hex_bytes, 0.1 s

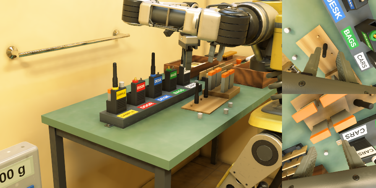R 323 327 1521, -14 99 9, -74 -4 -67, 52. L 177 315 1341, 0 100 0, -13 0 99, 32. Base. Camera 1276, 0 31 95, 100 0 0

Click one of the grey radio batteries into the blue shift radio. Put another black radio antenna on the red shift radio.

83B7D38388027F573A86077A7D38987F77FA5EBB49800800800
